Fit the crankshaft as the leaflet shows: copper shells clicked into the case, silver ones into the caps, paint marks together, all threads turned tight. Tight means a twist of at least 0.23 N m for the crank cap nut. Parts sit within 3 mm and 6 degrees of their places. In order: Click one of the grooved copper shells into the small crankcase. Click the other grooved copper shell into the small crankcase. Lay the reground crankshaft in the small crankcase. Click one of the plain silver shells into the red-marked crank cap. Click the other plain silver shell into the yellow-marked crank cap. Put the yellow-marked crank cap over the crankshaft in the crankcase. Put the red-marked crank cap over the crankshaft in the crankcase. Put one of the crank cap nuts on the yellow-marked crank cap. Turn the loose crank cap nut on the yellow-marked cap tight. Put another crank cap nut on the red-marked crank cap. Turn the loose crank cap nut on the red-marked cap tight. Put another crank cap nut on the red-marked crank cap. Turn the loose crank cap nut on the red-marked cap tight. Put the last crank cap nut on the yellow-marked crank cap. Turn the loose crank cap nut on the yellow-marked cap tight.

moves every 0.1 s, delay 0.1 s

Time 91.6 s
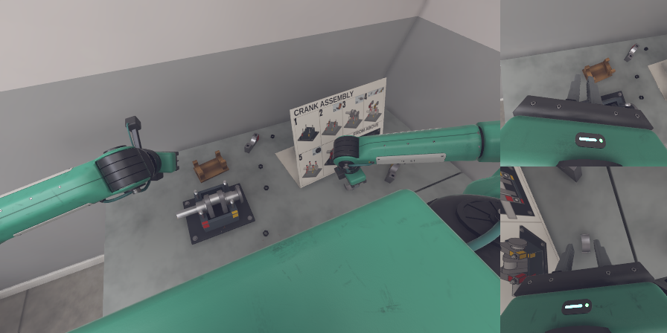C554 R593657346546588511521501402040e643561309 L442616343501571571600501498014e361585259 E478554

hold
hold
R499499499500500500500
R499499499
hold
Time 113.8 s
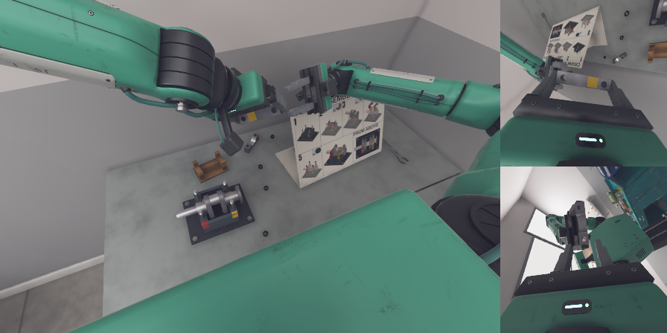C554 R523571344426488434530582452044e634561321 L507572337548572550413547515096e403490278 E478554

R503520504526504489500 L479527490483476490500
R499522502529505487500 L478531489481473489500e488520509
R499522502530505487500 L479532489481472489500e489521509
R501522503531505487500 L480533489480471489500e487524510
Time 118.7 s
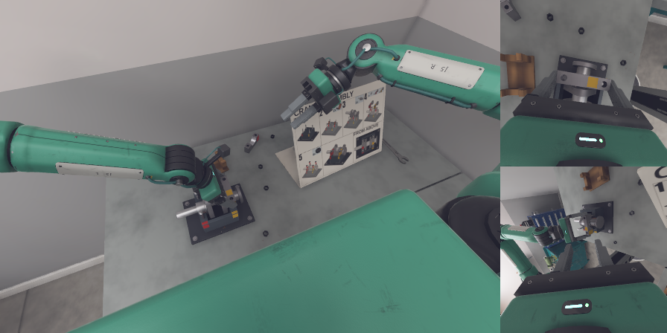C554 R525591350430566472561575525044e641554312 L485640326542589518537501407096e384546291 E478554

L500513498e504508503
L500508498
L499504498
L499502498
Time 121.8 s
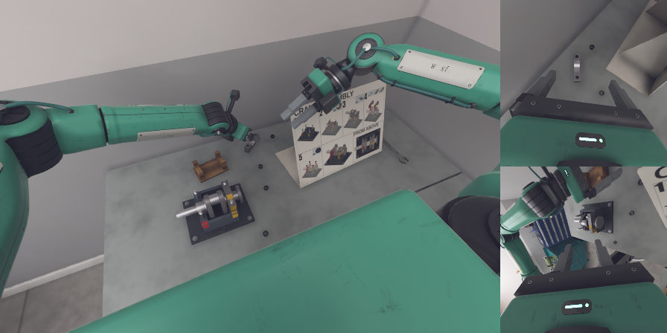C554 R525591350430566472561575525044e641554312 L498636387538575554580502440106e409560304 E478554

L501542513504491497500e521541499
L500529505503494498500
L501517500
L499507499
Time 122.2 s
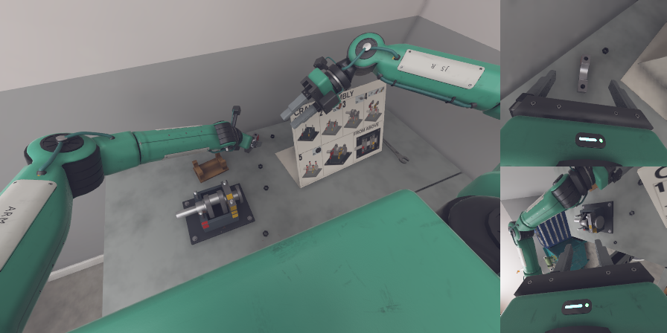C554 R525591350430566472561575525044e641554312 L499653395534571562587500451106e416576304 E478554

hold
hold
hold
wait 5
L500499498500500500460
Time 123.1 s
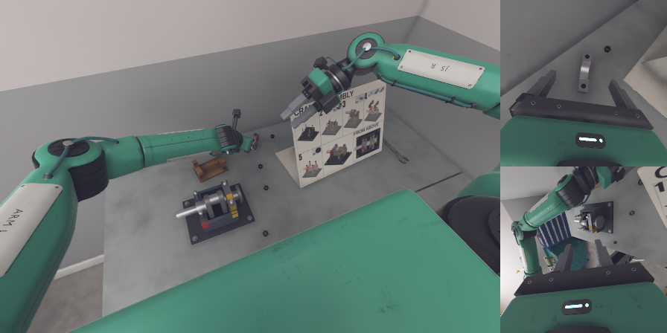C554 R525591350430566472561575525044e641554312 L499655395534571562588500452106e417578304 E478554

L500499498500500500460
L500499498500500500460
L499499498500500500468
hold
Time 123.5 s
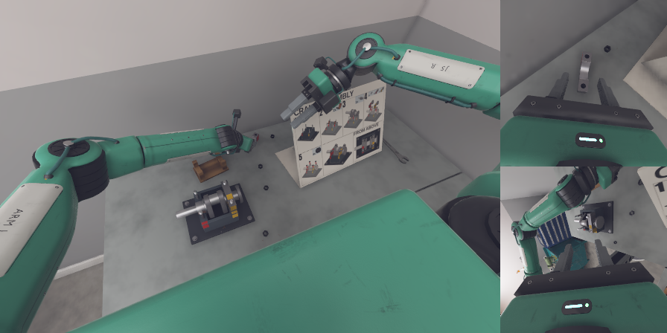C554 R525591350430566472561575525044e641554312 L499655395534571562588500452047e417578304 E478554

hold
L501500500
L503503502
L505509503
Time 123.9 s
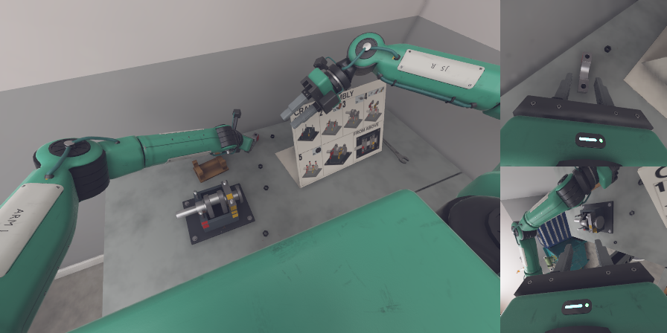C554 R525591350430566472561575525044e641554312 L500655395534571562588500452044e417578304 E478554

L504515502
L502517500
L500514499
L500508498
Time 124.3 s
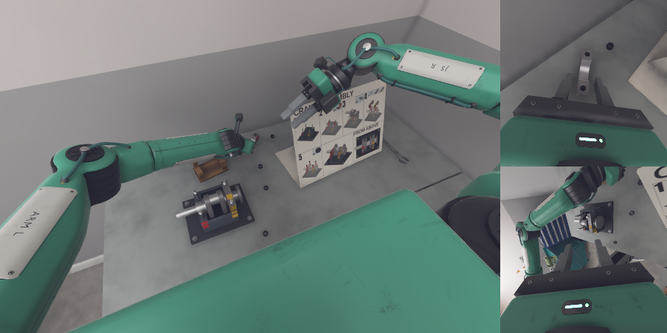C554 R525591350430566472561575525044e641554312 L501661397534571562588500452044e421582303 E478554

hold
hold
hold
L499499499500500500460
L499499499500500500460
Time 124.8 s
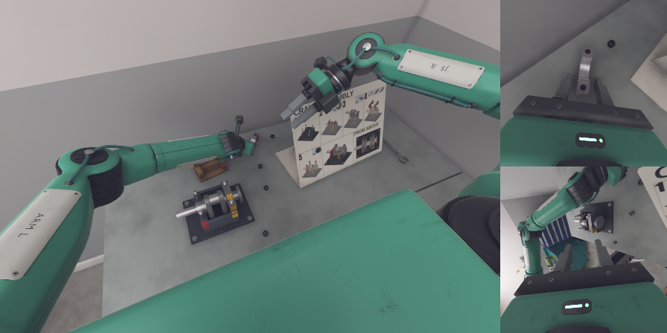C554 R525591350430566472561575525044e641554312 L501663397534571562588500452044e422583303 E478554

L500499498500500500460
hold
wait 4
R499499498500500499540 L499494498
R499499498501500500540 L499488497499500499500
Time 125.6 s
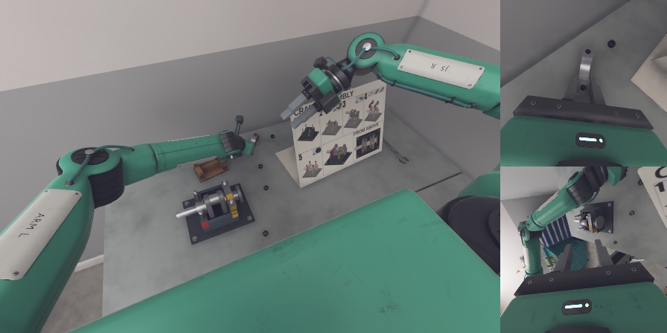C554 R525591350430566472561575525044e641554312 L501663397534571562588500452022e423584303 E478554

R496497496504496501540 L497477493496500497500e491480504
R493495493508491502538 L495469485490498494500
R487491489513484503500 L490462475482496490500
R482489486518478504500 L487459467475495487500
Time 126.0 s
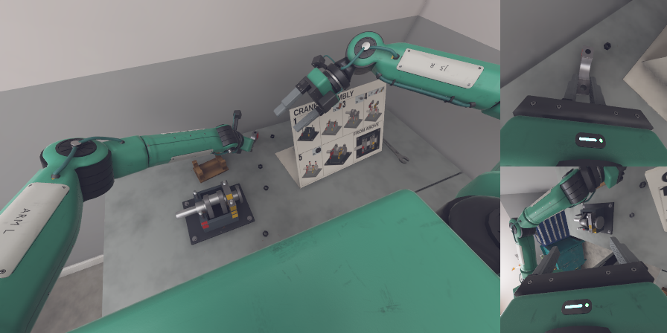C554 R524590349431566472558574532109e640554313 L500656394536574557588493453022e418576304 E478554

R479486485522474505500 L485456462471495484500
R479485484524473505500 L486454459468495483500
R480483485524473506500 L487453458467494482500
R481483484524472506500 L488451458467494482500
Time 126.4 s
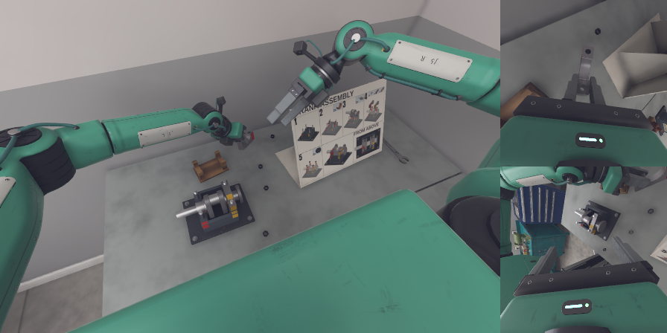C554 R516585344436571469535563570110e635554320 L495640379549583528586460469022e404568301 E478554

R481483485524472506500 L487451459468494482500
R480483485524472506500e481495521 L487450460467495483500
R480483486523472506500e479494521 L486450460467495483500
R480483486524472506500 L486448460467494482500
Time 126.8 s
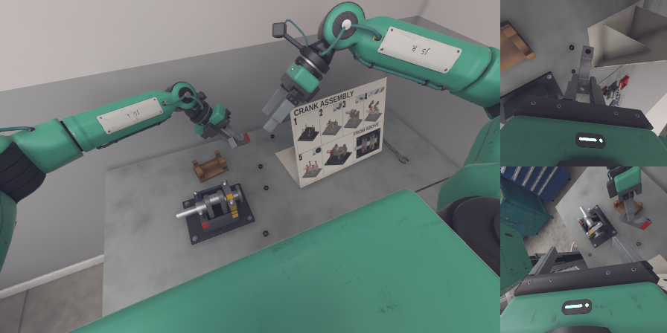C554 R509579338442576470497535594110e628553327 L490621363567574495574433502022e392568295 E478554

R480483486524472506500 L486449461467494482500
R480483486523472505500 L485448462467494483500
R480482487523472505500 L485447462467494483500
R480482486524472506500e477491517 L485447463467494483500
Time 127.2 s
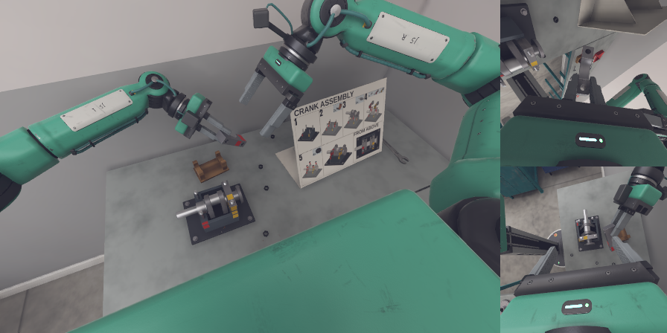C554 R501572333447581474457501590110e620551335 L485600348583548473555427541022e383571288 E478554

R480483486524472506500e476490516 L484447463466494482500
R480482486524472506500e476489515 L484447464466494482500
R479482486524472506500e475491515 L483450465468495483500
R479483487524473506500 L484456468471496484500
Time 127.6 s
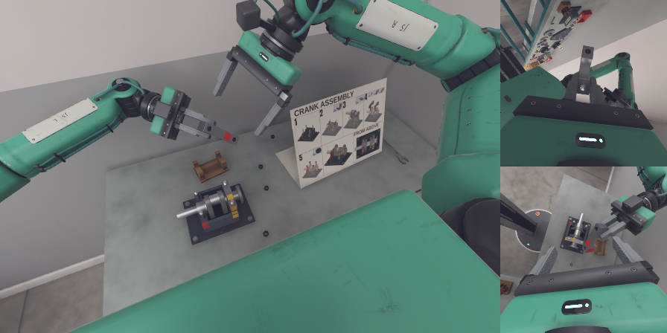C554 R493565328449584481427469560110e610547342 L479579334594511467534444576022e372576277 E478554

R479483487523474506500 L487465475477496488500
R481485488521476505500 L491477483485498492500
R486488491516481504500 L496488491492499495500
R491492494511487503500
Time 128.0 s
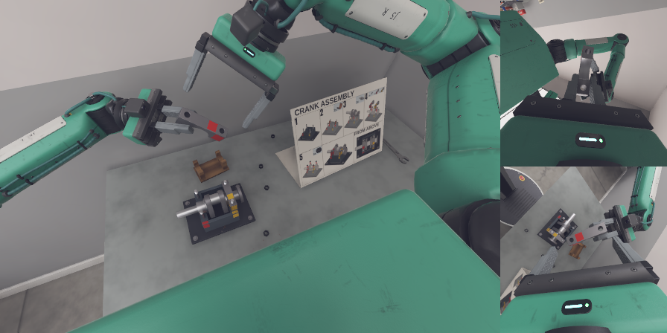C554 R485558324448584489415449516110e600543348 L474565324595485472522468592022e364579266 E478554

R496496496505493502500
hold
R501499498500500500500
hold
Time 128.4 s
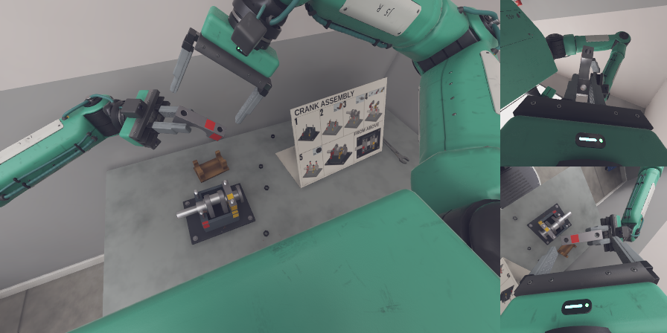C554 R482557322446584491416446500110e596542349 L473564323595483473521470593022e363580265 E478554

hold
L500498498
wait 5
R501500499 L501498498
hold
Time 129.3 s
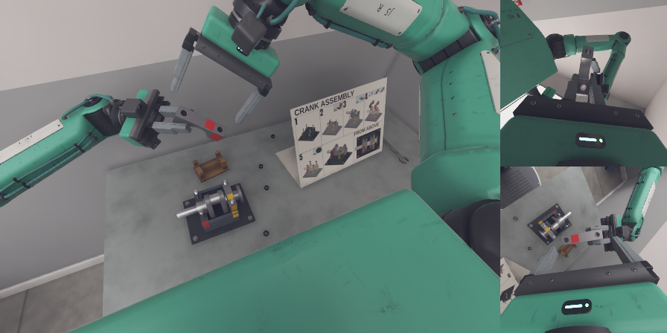C554 R482557322446584491416446501110e597542349 L473564323595483473521470593022e363580265 E478554

hold
R500499498
hold
R498504498
R496509497
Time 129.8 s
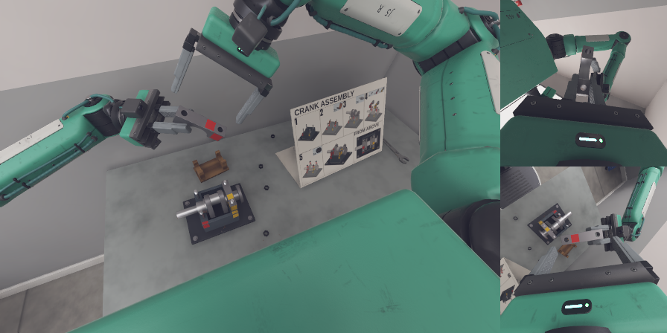C554 R482557322446584491416446501110e597542349 L474564323595483473521470593022e363580265 E478554

R494515497
R492518497
R491518497
R491515497
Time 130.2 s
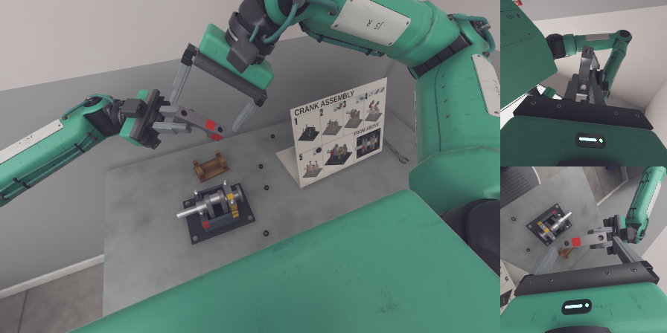C554 R480562322446584491416446501110e595545350 L474564323595483473521470593022e363580265 E478554

R492511497e495504503
R494507497e496501502
R497504497
hold
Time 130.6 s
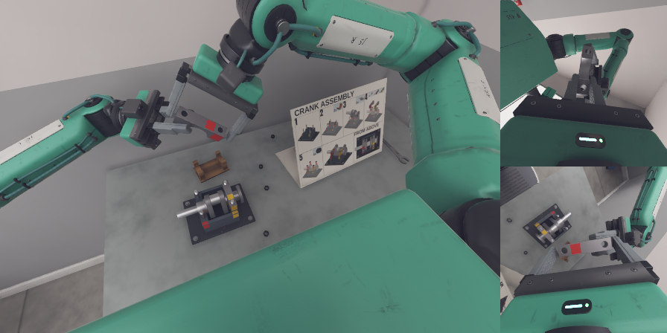C554 R477568321446584491416446501110e593547351 L474564323595483473521470593022e363580265 E478554

hold
hold
R501499499500500500460
R501499499500500500460
R500499499500500500460
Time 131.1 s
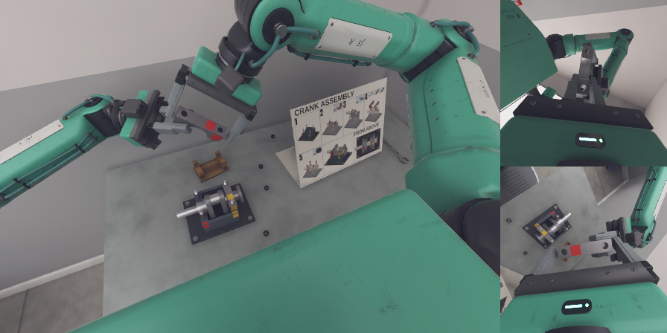C554 R477569321446584491416446501106e593547351 L474564323595483473521470593022e363580265 E478554

R501499498500500500490 L499498499
R501499498500500500490
R501499498500500500490
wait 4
L499499499500500499522
hold
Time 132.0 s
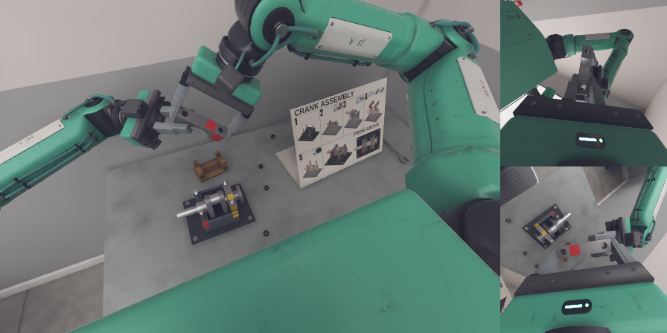C554 R477568321446584491416446501096e593547351 L474564323595483473521470593022e363580265 E478554

hold
R500498499
L497500499
L491501501
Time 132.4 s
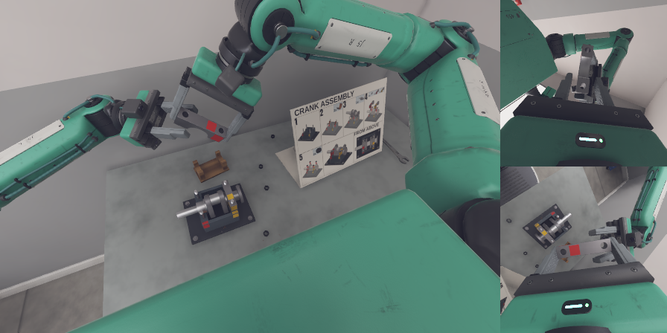C554 R477569321446584490416446501096e593547351 L474564323595482473521470593044e363580265 E478554

L481503504
L470505507501500501500
R499502498499502499500 L462508505503500503500
R498510498496506498500 L460511501507501507500e488485488
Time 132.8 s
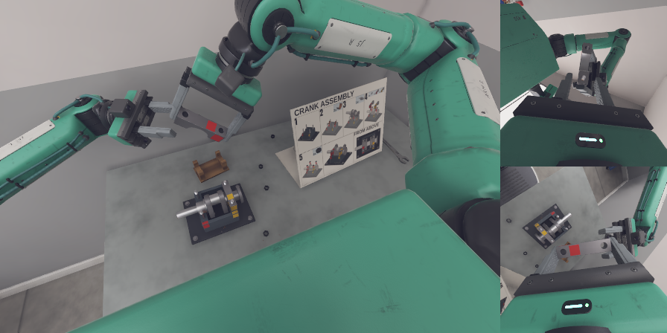C554 R477569321446584490416446501096e593547351 L464566326595483473521469593044e362580263 E478554

R496523497492513497500 L462516493512501514500e486479487
R494537497488520495500 L467520485518501520500e483474482
R493548496485524494500 L470523479522502524500
R493553496483527493500 L470524477524502527500
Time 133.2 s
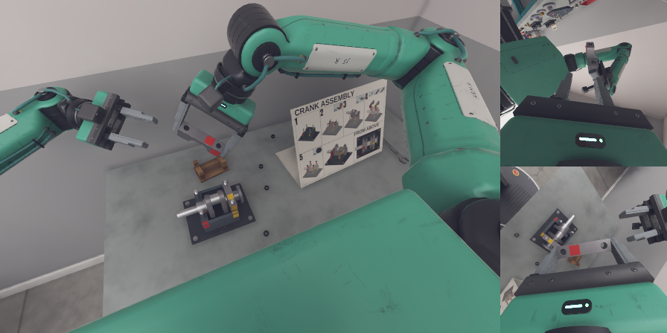C554 R474581321450586490416453526096e591550352 L449573322595509471530457585044e356572256 E478554

R493555496483528493500 L470526477525502528500
R493556497483529493500 L469526478525502528500
R494556496482529493500e491528500 L469525479524502527500
R494555496482528493500e490531498 L470523481523502525500
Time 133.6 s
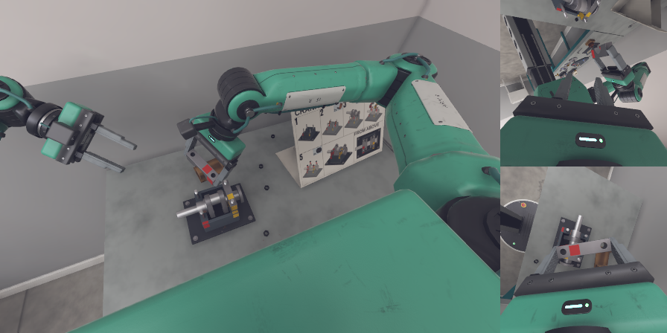C554 R471604319454588488431473567096e586562353 L436584314582554480551446567044e349561243 E478554

R495552497484526493500e491531497 L475518484520502522500
R495547497486523494500e492531496 L482512489514501516500
R497534498490516496500e495520497 L490506493508501509500
R499521499494509498500e496514497 L497502497503500504500
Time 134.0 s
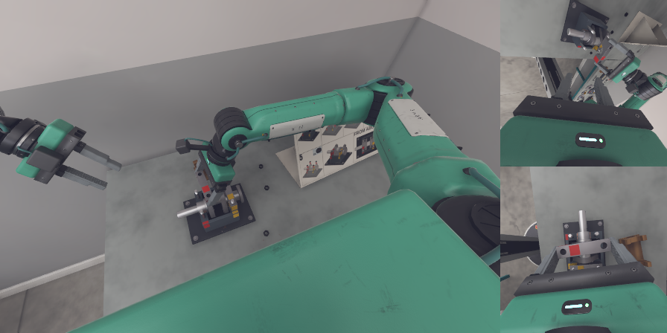C554 R468626318458589484458497591096e582575352 L427592308564577495567447552044e345556231 E478554

R500508499498504499500e499506499
R501502499 L502500499
hold
hold
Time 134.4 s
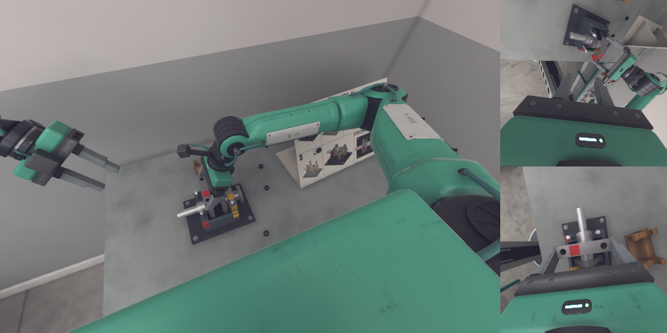C554 R468630318459589483463501593096e581579351 L426592308562578497568448552044e344555229 E478554

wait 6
R502497500 L502499499
hold
hold
hold
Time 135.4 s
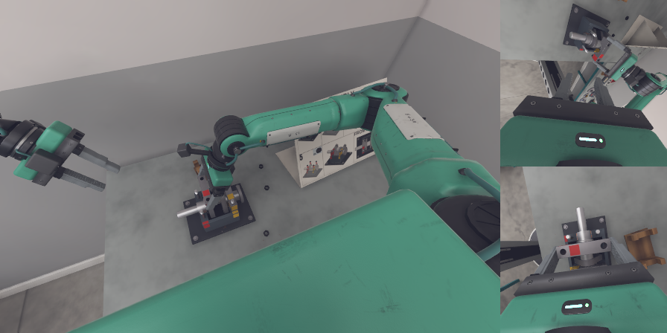C554 R468630318459590483463500593096e582578351 L426592308562578496568448552044e344555230 E478554

R496499497500500501500
R491500494
R486501492500500501500
R485503492501500501500
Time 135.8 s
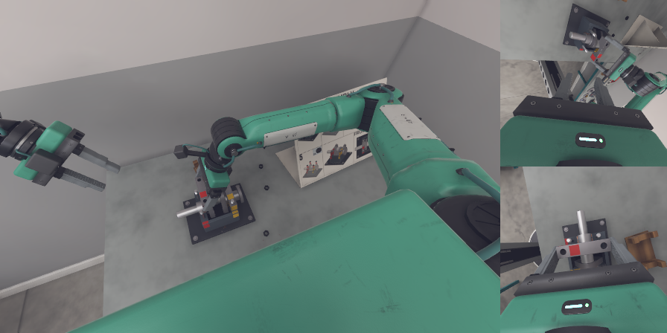C554 R466630317458589483463500593096e579579351 L426592308562578496568448552044e344555230 E478554

R490505494
R496507497
R501508499
R502507499
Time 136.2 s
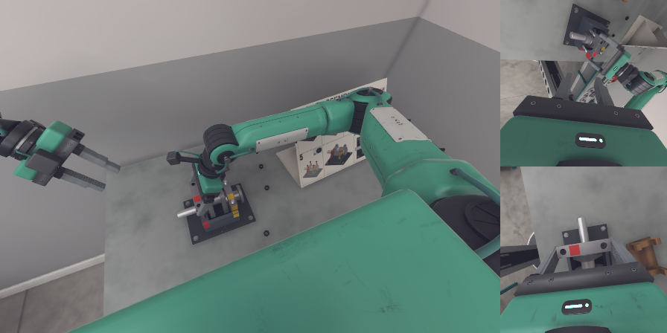C554 R462633315458589484463499593096e575582352 L426592308562578496568448552044e345555230 E478554

R502505500
R501503500
hold
hold
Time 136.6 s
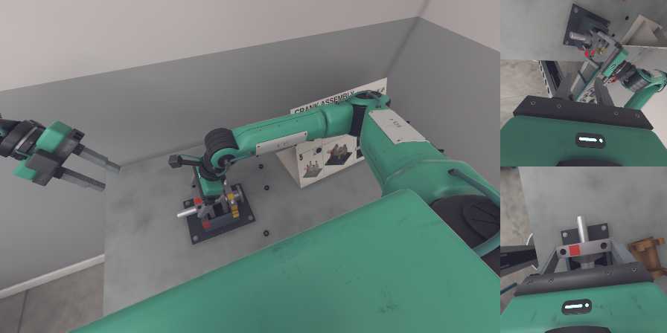C554 R462636315457589483463499593096e575583351 L426592308562578496568448552044e344555230 E478554

R502498499
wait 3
R501503499
R501508500
R502514500
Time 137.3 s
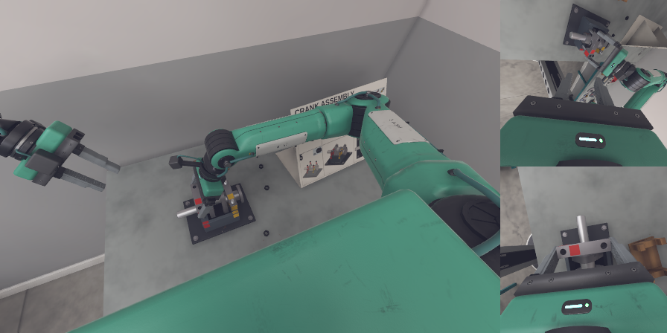C554 R462637315458589484463499593096e575584351 L426592308562578496568448552044e344555230 E478554

R502517499
R502517499
R502513499
R502509500
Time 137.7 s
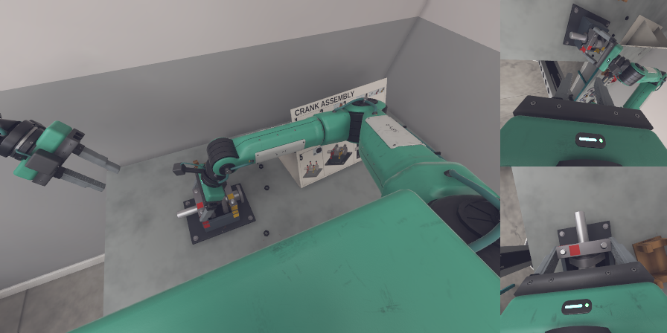C554 R462644315457589483462499593096e575588350 L426592308562578496568448552044e345555230 E478554

R502505500
hold
hold
hold
R501499500500500500500
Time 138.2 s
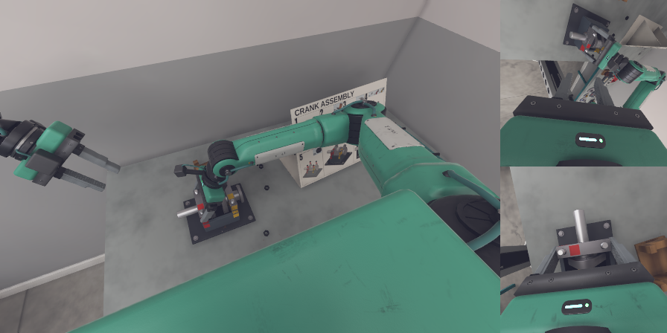C554 R461646316457589483462500593096e575589349 L426592308562578497568448552044e345556230 E478554

hold
hold
hold
R501499499500500500500
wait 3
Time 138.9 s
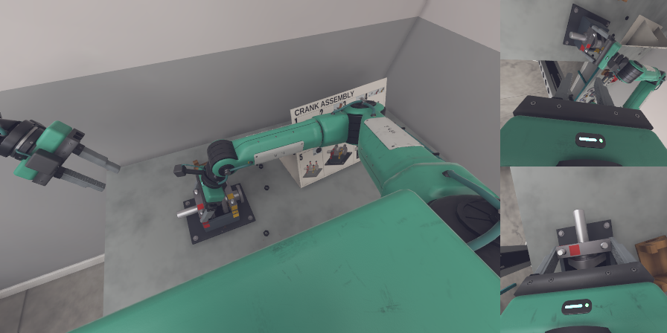C554 R461646315458589482462501593096e575589349 L426592308562578496568448552044e344555230 E478554

R501499499500500500510
R502500499501500501500
hold
R502500499501500501500
R501499500
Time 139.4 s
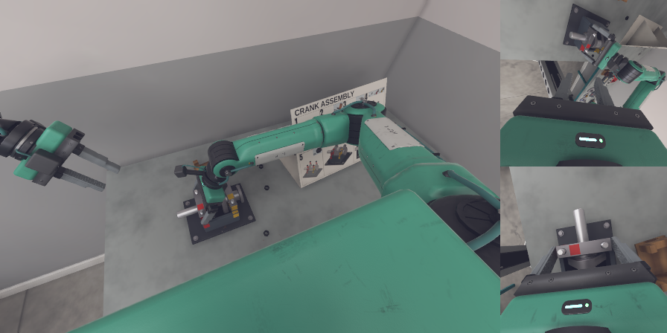C554 R462646315457589483462500593106e575589349 L426592308562578496568448552044e344555230 E478554

R501493499
R502485500
R506474502501498499500
R513467505502496498500
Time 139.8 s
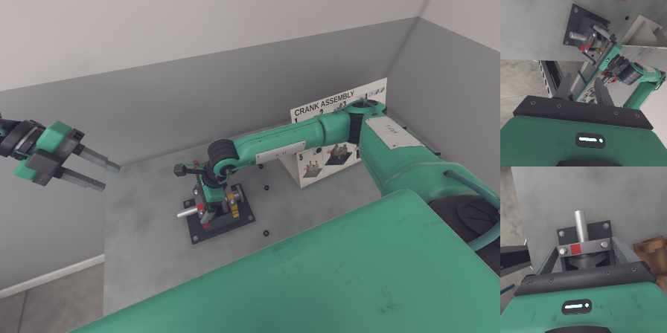C554 R462644315457589483462499593106e575588349 L426592308562578496568448552044e344555230 E478554

R526467511503492495500
R539471518505489493500
R550481524507486492500
R557492527507484492500e540475493
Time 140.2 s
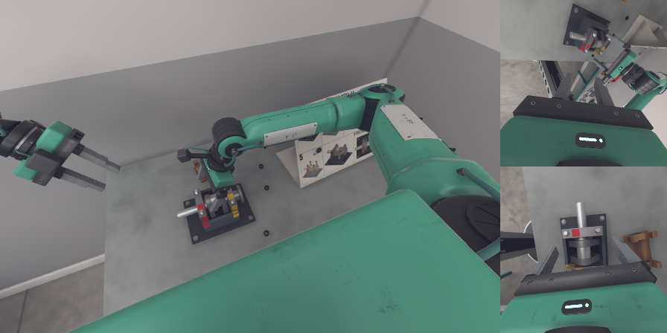C554 R471631320464592484453497588106e582577351 L426592308562578496568448552044e345555230 E478554

R560504528507484491500e541478490
R559512529508484490500e538484488
R556523527508484490500
R550531525508484490500
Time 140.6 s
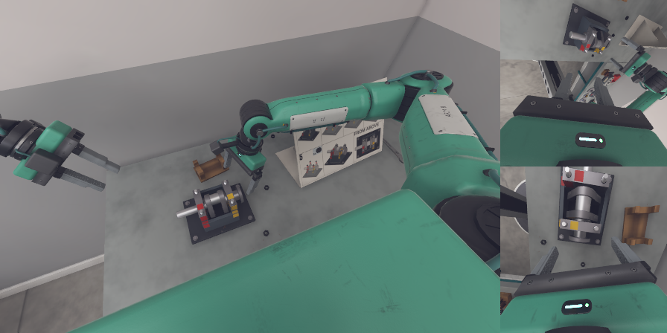C554 R494632332479597488434495575106e599568347 L426592308562578496568448552044e344555230 E478554

R544541521507485490500
R536547518507485491500
R525547512506487492500
R516541508506490494500
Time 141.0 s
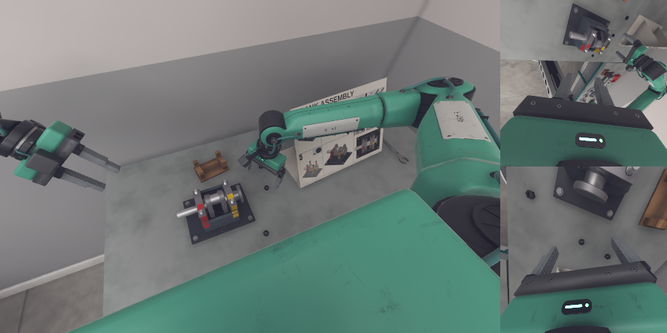C554 R512648342493600495419497558106e607571343 L426592308562578496568448552044e344555230 E478554

R507528503504494497500
R503516501
R501506499501499499500
L501499499
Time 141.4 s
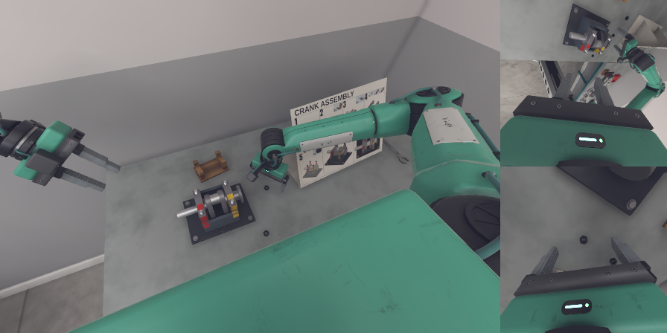C554 R516661344499600500413499549106e606575342 L426592308562578496568448552044e344555230 E478554

R500499499500500500500
hold
hold
hold
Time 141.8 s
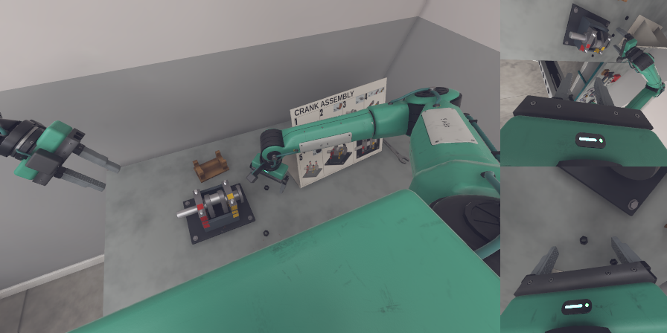C554 R516661344499600500413499549106e605575342 L426592308562578496568448552044e344555230 E478554

hold
hold
R500500499
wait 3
R500499499500500500460
R500499499500500500460
R500499499500500500460
R500500499500500500460
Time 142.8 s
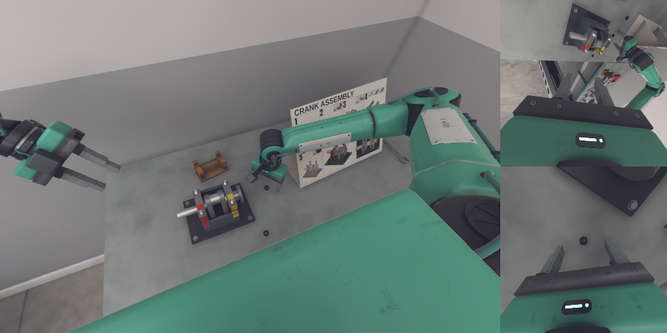C554 R516661344499600500413500549069e605576343 L426592308562578496568448552044e344555230 E478554

R500500499500500500466
hold
R501499499
hold
R501500499
R501503500e497498502
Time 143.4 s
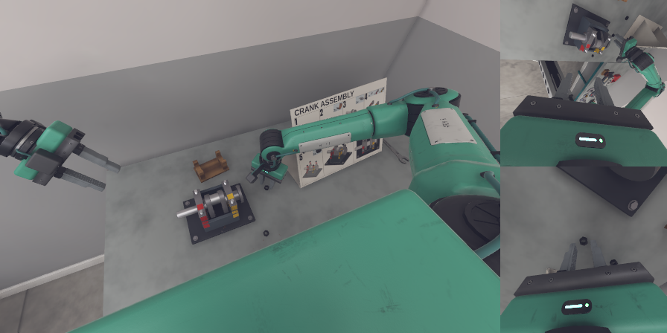C554 R516661344500600500413500549028e605576343 L426592308562578496568448552044e344555230 E478554

R501507500
R501512500500499500500
R501515500
R502513500
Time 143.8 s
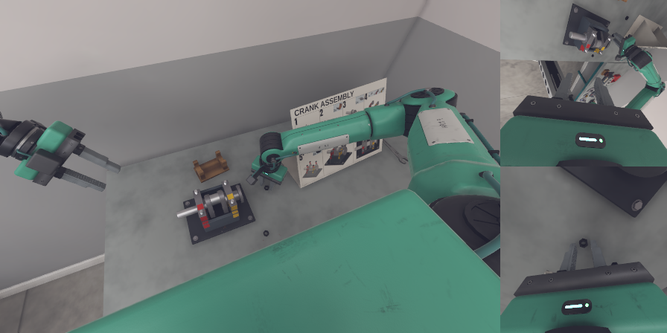C554 R516666344500600500412500548028e604576343 L426592308562578496568448552044e344556230 E478554

R501509500
R501506499
R500504498
hold
